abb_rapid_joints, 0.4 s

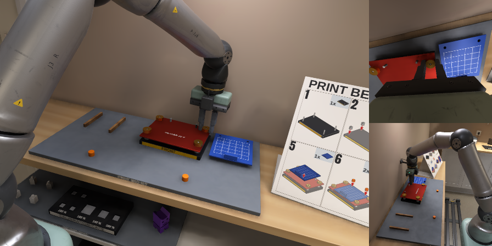R joints 22 30 -12 91 7 60 -29, 511 -286 911, 0 0 -100, -13 -99 0, 23. Torso joints 423. Camera -142 -354 1261, 87 18 -46, 25 -96 9
MoveAbsJ [22.5,30.2,-12.4,90.7,7.5,59.9,-29.3], vmax, fine, tool0;
g_MoveTo 23.4;
Set_torso [422.8];

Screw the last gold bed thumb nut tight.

MoveAbsJ [19.4,30.6,-16.7,90.8,10.0,60.0,-10.4], vmax, fine, tool0;
g_MoveTo 12.2;
